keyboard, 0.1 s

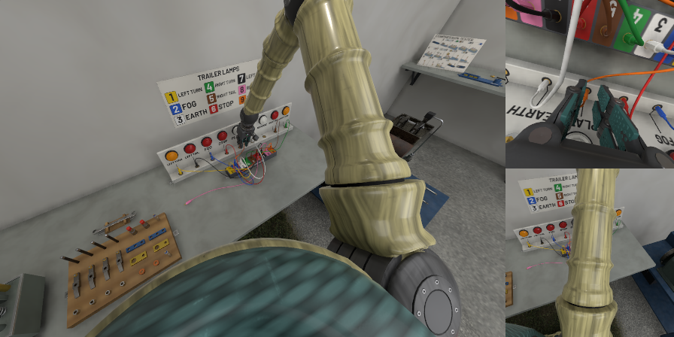R -59 647 763, -19 95 26, -84 -2 -53, 22. Base. Head -26 49. Camera 745, 0 76 66, 100 0 0

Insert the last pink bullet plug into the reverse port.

> r20 s10 k2 e3 j2
